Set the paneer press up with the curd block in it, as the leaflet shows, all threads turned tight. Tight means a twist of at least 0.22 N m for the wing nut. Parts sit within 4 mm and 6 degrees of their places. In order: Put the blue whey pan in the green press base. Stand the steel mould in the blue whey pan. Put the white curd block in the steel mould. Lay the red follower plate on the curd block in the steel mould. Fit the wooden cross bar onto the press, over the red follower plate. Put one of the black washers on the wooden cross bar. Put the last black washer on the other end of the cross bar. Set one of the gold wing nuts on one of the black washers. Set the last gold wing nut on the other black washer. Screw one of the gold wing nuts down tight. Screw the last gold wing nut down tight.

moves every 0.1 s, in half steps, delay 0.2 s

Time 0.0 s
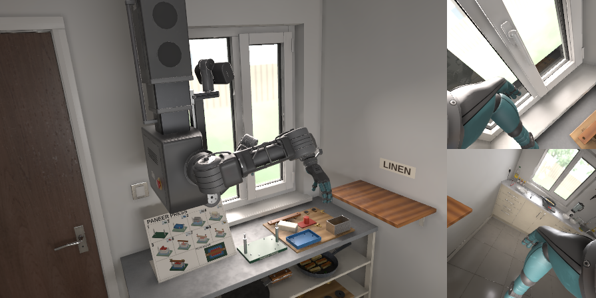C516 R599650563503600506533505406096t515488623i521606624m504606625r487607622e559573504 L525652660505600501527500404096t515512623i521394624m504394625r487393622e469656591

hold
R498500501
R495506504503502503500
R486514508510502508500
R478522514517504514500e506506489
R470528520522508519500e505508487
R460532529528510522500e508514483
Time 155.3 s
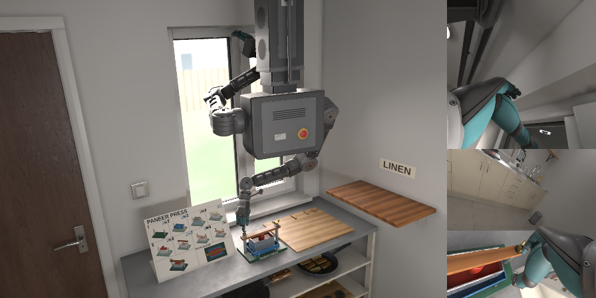C516 R513707600500600500466499406030t515515624i514577625m506544574r490540566e603636641 L522476678428489569529585544096t515512623i521394624m504394625r487393622e485547654

R523504470i502500500e513502499
R506502464i501503501
R493502466i500505501
R480500472i500506501
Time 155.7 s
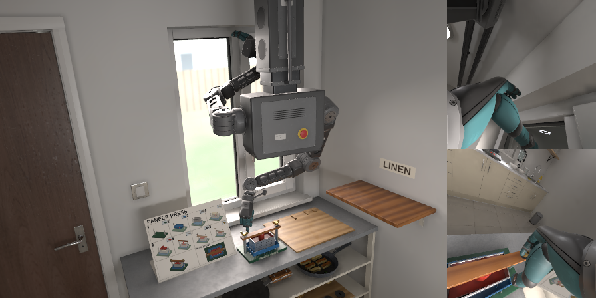C516 R517707596500600500466500406027t515516624i516572624m506544574r490540566e606637641 L522476678428489569529585544096t515512623i521394624m504394625r487393622e485547654

R473500479i499506501
R467500495i499507501
R466500507i499506500
R472500521i499505500
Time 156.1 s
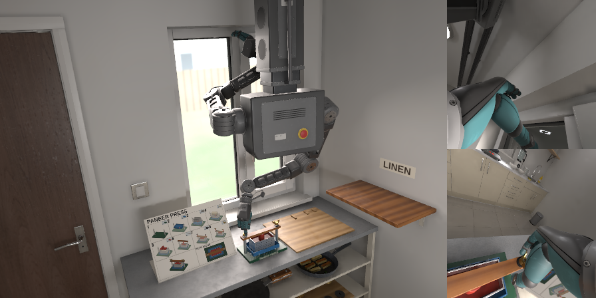C516 R513707591500600500467500406029t515516624i516576626m506544574r490540566e602637638 L522476678428489569529585544096t515512623i521394624m504394625r487393622e485547654

R481500531
R496500535i498501500
R509500533i498499499
R521502528i498496499
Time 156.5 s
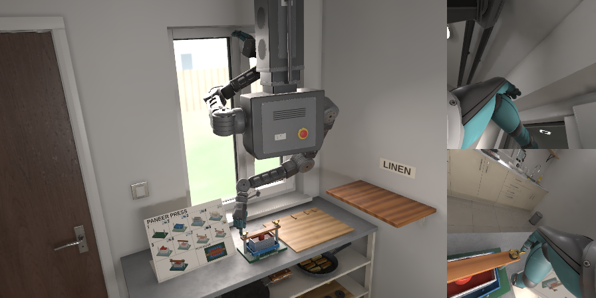C516 R509707594500600500467500406032t515516624i516582626m506544574r490540566e597636638 L522476678428489569529585544096t515512623i521394624m504394625r487393622e485547654

R529502520i500494499
R533500505i501492500
R536500492i502491500
R532502479i502492500
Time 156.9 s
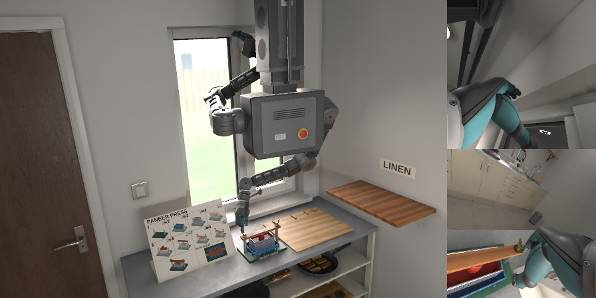C516 R512707600500600500466500406034t515515624i513584625m506544574r490540566e601636641 L522476678428489569529585544096t515512623i521394624m504394625r487393622e485547654

R524504471i503493500
R512504464
R498502461
R483502468i501503501
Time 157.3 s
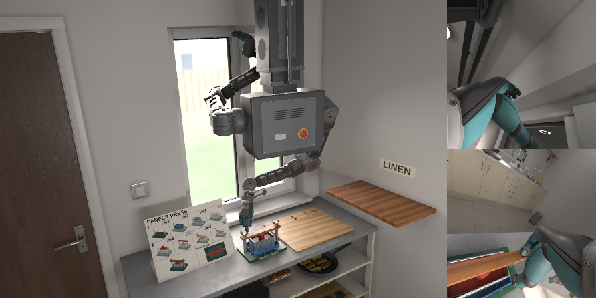C516 R517707597500600500466500406028t515515624i515573625m506543574r490540566e606637641 L522476678428489569529585544096t515512623i521394624m504394625r487393622e485547654

R474502477i500505501
R472500491i499507501
R474500501i499507500
R481500498i499507500
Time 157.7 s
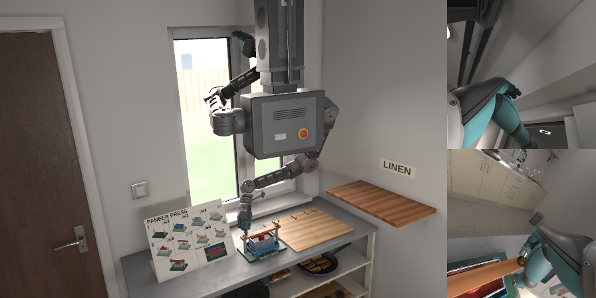C516 R513708591500600500467500406028t515516624i517573625m506544574r490540566e603637638 L522476678428489569529585544096t515512623i521394624m504394625r487393622e485547654

R487500486i498506500
R494500483i498504500
R499502487i499501500
R501502493i500498500
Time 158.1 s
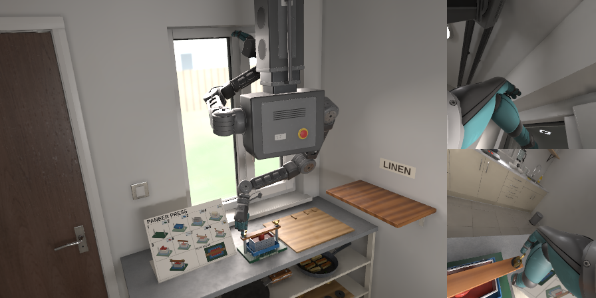C516 R510708589500600500467500406031t515516624i515580625m506544574r490540566e599637636 L522476678428489569529585544096t515512623i521394624m504394625r487393622e485547654

hold
hold
hold
R501500502t500510501i500489500
Rt500512501i500488500
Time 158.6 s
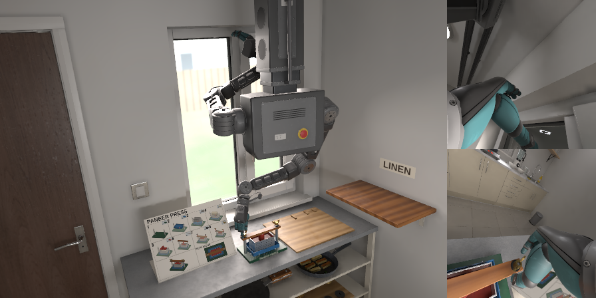C516 R510708588500600500467500406031t515515624i515579625m506544574r490540566e598638635 L522476678428489569529585544096t515512623i521394624m504394625r487393622e485547654

R501498502t500511500i500488500
Rt501500500i500498500
Rt502514496i502483495m500500499r500500498
Rt504533488i506466486m500500497r500500497
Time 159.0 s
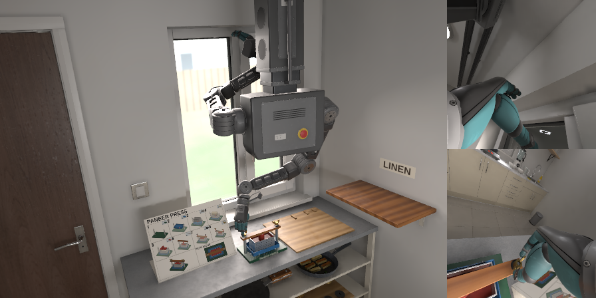C516 R510708588500600500467500406017t514525625i515569626m506543574r490540566e599637636 L522476678428489569529585544096t515512623i521394624m504394625r487393622e485547654

Rt506541482i508461480r500500497
R500500500500502500500t505530486i505474486m500500497r500500497
R501502502500516500500t504519491i504480490m500500497r500500497
R501502502500534500500t503511495i502487494m500500497r500500497
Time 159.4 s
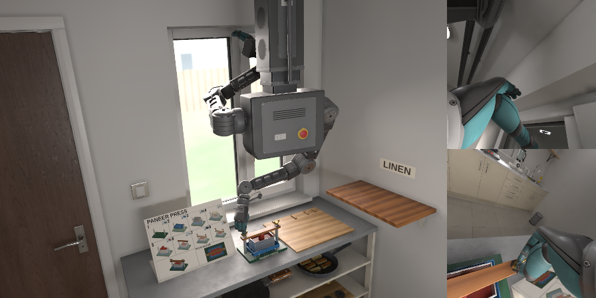C516 R510707588500600500467500406000t514538621i517555622m506544571r490540564e599637636 L522476678428489569529585544096t515512623i521394624m504394625r487393622e485547654

R501502502502558499500t503504499i501494498m500500497r500500497
R501502502502580499500t502500500i500499500m500500497r500501497
R501502502500590500500t503496501i500502501m500500497
R503502501501592502500t503494502i499504501m500500497r500501498
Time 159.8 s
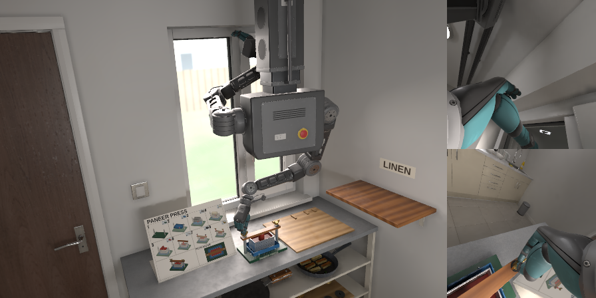C516 R510707588500600500439500421000t513539621i517554622m507544567r490540560e605640633 L522476678428489569529585544096t515512623i521394624m504394625r487393622e485547654

R502502499503592501500t504497502m500501498r500501499
R502502499502592499500t504496503i498506502m500501500r500501500
R501502502500592500500t506495502i498506502m500500502r500500502
R503502501500590500500t507494502i498506502m500499504r500499503
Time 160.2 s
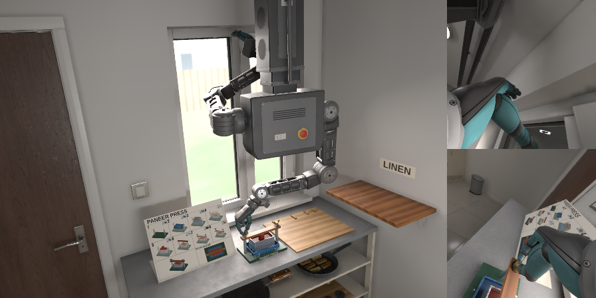C516 R510707588500600500403500477000t509538621i517555623m507544564r490542557e620644614 L522476678428489569529585544096t515512623i521394624m504394625r487393622e485547654

R503502501502576499500t508493502i498507502m500499504r500499503
R503502501502560499500t509493503m500500504r500499503
R504502500502536499500r500500503
Rt511492503m500500502
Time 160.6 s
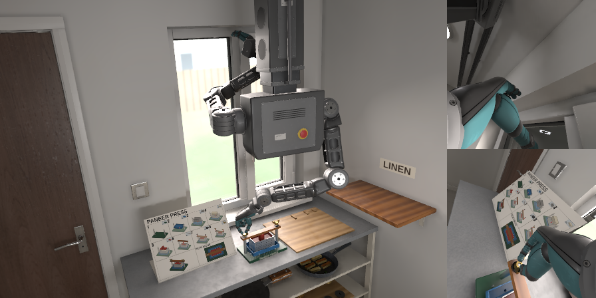C516 R510707588500600499406500534000t505539621i517555623m507543568r490541561e623641584 L522476678428489569529585544096t515512623i521394624m504394625r487393622e485547654

R505502502i498507502m500500502r500500502
hold
R505502502502496499500t509491504i498508502
R505502502502464499500t509488504i498511502m500500501r500500501
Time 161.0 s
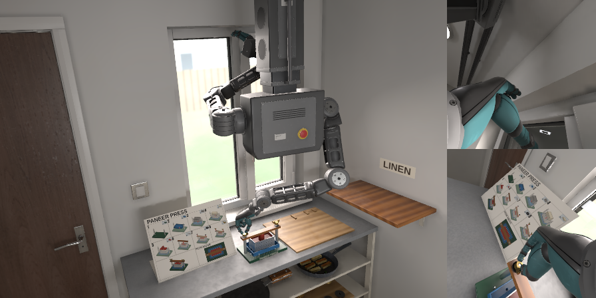C516 R510707588500600499410500543000t504539620i518556623m507544571r490541564e621639577 L522476678428489569529585544096t515512623i521394624m504394625r487393622e485547654

R505500502500436500500t508482504i498518503m500500502r500500502
R505488502500450500500t507478503i498520502
R504476498t507478502i498516500
R498468496i499511499
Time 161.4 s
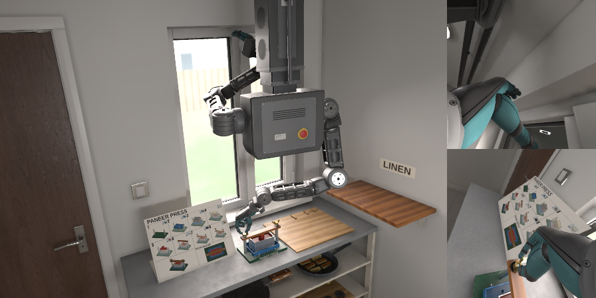C516 R510707589500600500401500515011t510530623i516567625m507544573r490541565e623642587 L522476678428489569529585544096t515512623i521394624m504394625r487393622e485547654

R498470501t503496500i500503500m500500501e502502505
R501482502t501500500e501502508
Ri500498500e499502503
R499500498
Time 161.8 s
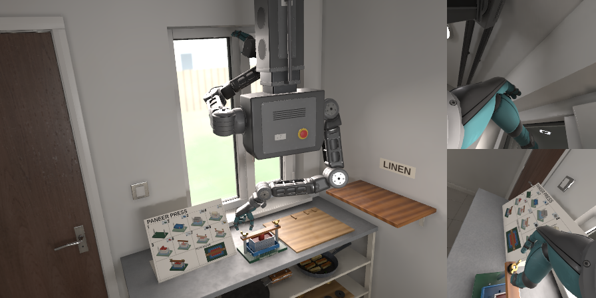C516 R510701589500600500401500512033t515514624i515580625m507544574r490541566e625642591 L522476678428489569529585544096t515512623i521394624m504394625r487393622e485547654

Ri500499500
hold
hold
R508482503500494500500
R519466509500488500500
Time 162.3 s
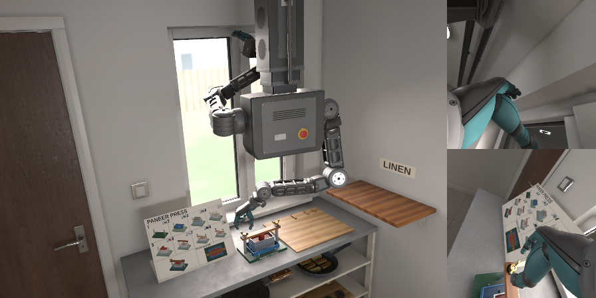C516 R510701588500600500401500512031t515515624i515578625m507544574r490541566e625643591 L522476678428489569529585544096t515512623i521394624m504394625r487393622e485548654

R537474518500478500500
R550494523500468500500
R559504528499464498500
R560506530499462498500
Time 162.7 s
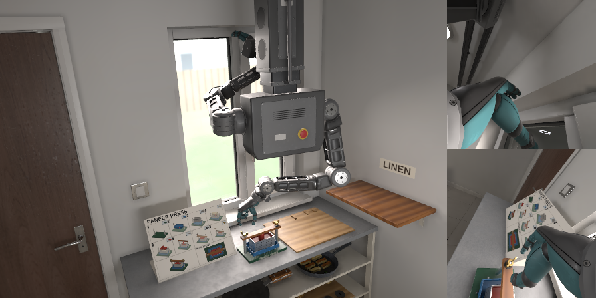C516 R516696591500600500400500499031t515515624i515578625m507544574r490541566e629643596 L522476678428489569529585544096t515512623i521394624m504394625r487393622e485548654

R562506529500462500500
R562506529498462501500
R561508527497462499500
R560508530499462498500
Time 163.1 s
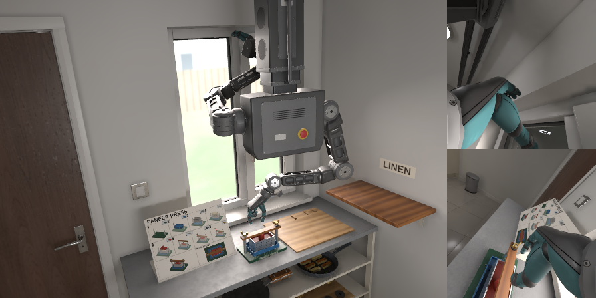C516 R529697597500600501404500471031t515515624i515578625m507544574r490541566e640641613 L522476678428489569529585544096t515512623i521394624m504394625r487393622e485548654

R562508529500462500500
R562506529498464501500
R561506527497464499500
R559506528499462498500
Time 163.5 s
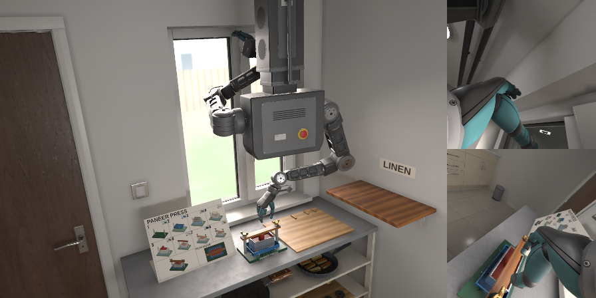C516 R542699603500600500416500445031t515515624i515578625m507544574r490541566e648635630 L522476678428489569529585544096t515512623i521394624m504394625r487393622e485548654

R556506527500464500500
R553506524500466500500
R543506518499474498500
R528504514499482498500
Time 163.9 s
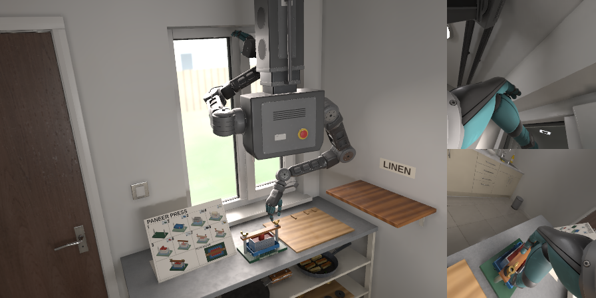C516 R553700608500600500432500427031t515515624i515578625m507544574r490541566e653627641 L522476678428489569529585544096t515512623i521394624m504394625r487393622e485548654

R514502507500490500500
hold
hold
hold
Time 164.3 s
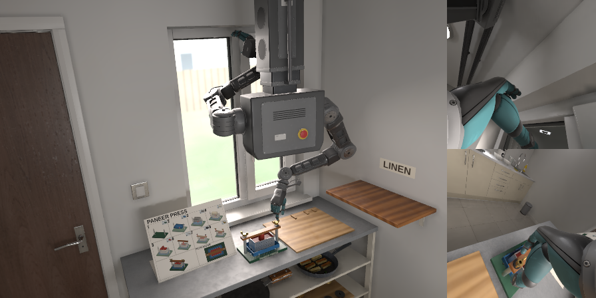C516 R560700612500600500443500418031t515515624i515578625m507544574r490541566e655624645 L522476678428489569529585544096t515512623i521394624m504394625r487393622e485548654

R499514498
R498526496500502500500
R497528497
R497524499500502500500
R489514501
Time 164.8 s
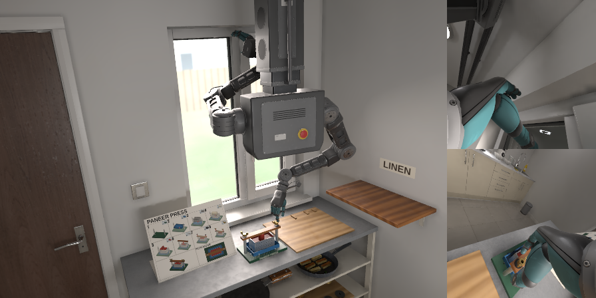C516 R560703611500600500443500418031t515515624i515578625m507544574r490541566e654624644 L522476678428489569529585544096t515512623i521394624m504394625r487393622e485548654

R480506500
R475500512
R477500522
R487500530
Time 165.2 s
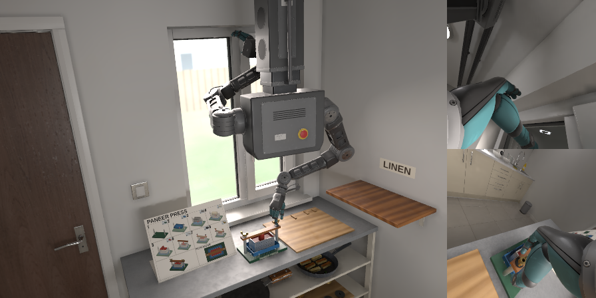C516 R557707611500600500442500418031t515515624i515578625m507544574r490541566e652626644 L522476678428489569529585544096t515512623i521394624m504394625r487393622e485548654

R496500535
R510500533
R520500528i499498500
R530500517
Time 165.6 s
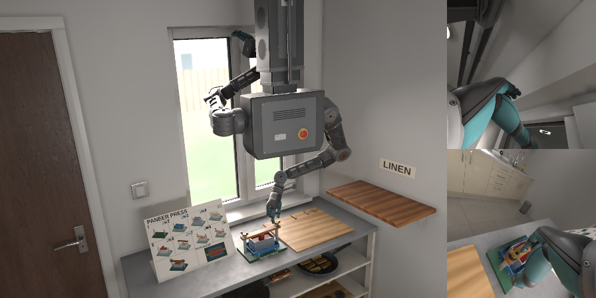C516 R555707616500600500443500418032t515515624i516580625m507544574r490541566e649627646 L522476678428489569529585544096t515512623i521394624m504394625r487393622e485548654

R534500507i500495499
R536502492i501493499
R532502479i502493500
R524502465i502493500
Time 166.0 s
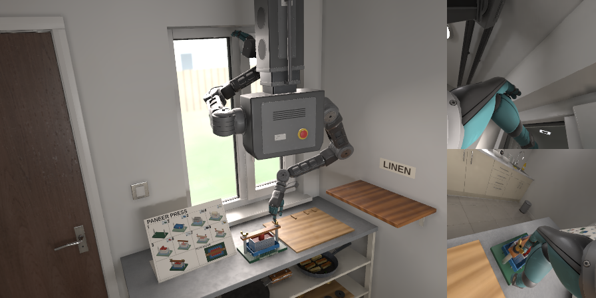C516 R559707620499600500442500418033t515515624i513582625m507544574r490541566e653624646 L522476678428489569529585544096t515512623i521394624m504394625r487393622e485548654

R509502463
R496502462i502499500
R482502466i502504501
R471500480i501506501
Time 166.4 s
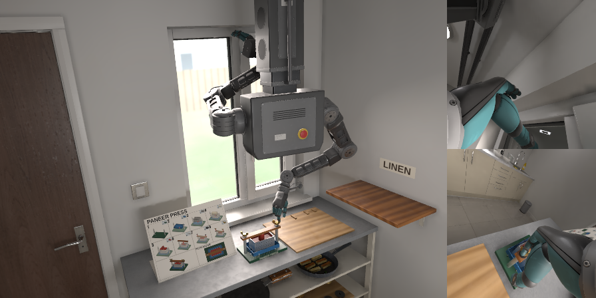C516 R563707615500600500442500419028t515515624i515572625m507544574r490541566e656623644 L522476678428489569529585544096t515512623i521394624m504394625r487393622e485548654

R468500493i500507501
R468500508i499507501
R473500519i499506500
R483500530i499505500
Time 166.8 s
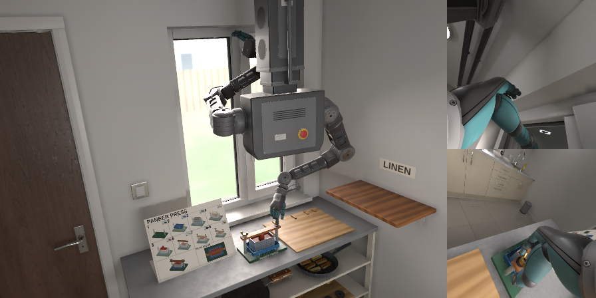C516 R558707611500600500442500418029t515515624i517574625m507544574r490541566e652626643 L522476678428489569529585544096t515512623i521394624m504394625r487393622e485548654

R494500536i498503500
R509500533
R520502528i498499500
R528502518i499496499
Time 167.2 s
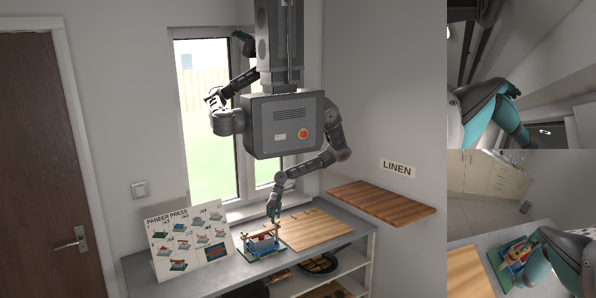C516 R554707616500600500443500418032t515515624i516582626m507544574r490541566e649627645 L522476678428489569529585544096t515512623i521394624m504394625r487393622e485548654

R534500507i500494499
R536500492i501492500
R532502479i502492500
R525502464i503492500
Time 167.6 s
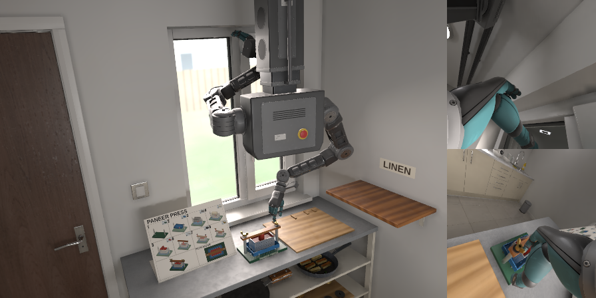C516 R558707620499600500442500418034t515515624i513585625m507544574r490541566e653624646 L522476678428489569529585544096t515512623i521394624m504394625r487393622e485548654

R512502459
R500504461
R484502465
R470502478i501504501
